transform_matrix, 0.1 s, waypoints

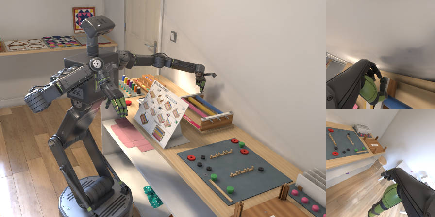R 401 -268 1172, 0 0 -100, 100 -8 0, 96, tips 15 -12 123, 21 106 124, 4 106 125, -13 107 122, -28 104 102. L 392 745 925, 0 0 -100, 25 -97 0, 9, tips 18 -26 107, 19 -57 109, 7 -44 66, -10 -42 58, -22 -41 53. Base. Camera 1258 -1332 1857, -44 78 -44, 85 52 6
right matrix: 0.081 0.997 0.001 0.401 0.997 -0.081 -0.004 -0.268 -0.004 0.002 -1.000 1.172; gripper: 0.096; thumb: 0.015 -0.012 0.123; index: 0.021 0.106 0.124; middle: 0.004 0.106 0.125; ring: -0.013 0.107 0.122; little: -0.028 0.104 0.102
left matrix: 0.968 0.252 -0.003 0.392 0.252 -0.968 -0.002 0.745 -0.003 0.001 -1.000 0.925; gripper: 0.009; thumb: 0.018 -0.026 0.107; index: 0.019 -0.057 0.109; middle: 0.007 -0.044 0.066; ring: -0.010 -0.042 0.058; little: -0.022 -0.041 0.053
base: 0.000 0.000 0.000

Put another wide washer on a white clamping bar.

right matrix: 0.081 0.997 0.001 0.401 0.997 -0.081 -0.004 -0.269 -0.004 0.002 -1.000 1.172
left matrix: 0.970 0.243 -0.001 0.388 0.243 -0.970 -0.003 0.745 -0.002 0.002 -1.000 0.919; gripper: 0.000; thumb: 0.017 -0.028 0.106; index: 0.020 -0.052 0.106; middle: 0.007 -0.044 0.067; ring: -0.010 -0.042 0.059; little: -0.021 -0.040 0.053
base: 0.000 -0.001 0.000
